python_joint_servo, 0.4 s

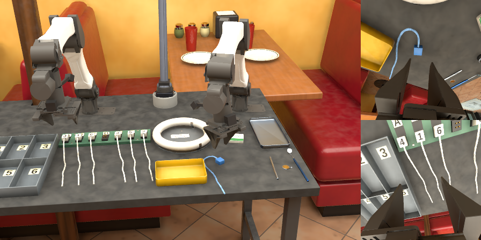R joints 0 27 69 85 89 -1, 399 -297 127, -4 2 -100, -3 100 2, 75. L joints 15 33 73 69 100 44, 450 195 68, 12 14 -98, -49 87 7, 38. Camera 1596 113 730, -89 -3 -45, -2 100 -3
right.servo_j([0.002, 0.478, 1.212, 1.488, 1.548, -0.025])
right.gripper.move(0.075)
left.servo_j([0.260, 0.575, 1.275, 1.212, 1.740, 0.764])
left.gripper.move(0.038)

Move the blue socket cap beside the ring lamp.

left.servo_j([0.261, 0.577, 1.278, 1.190, 1.749, 0.794])
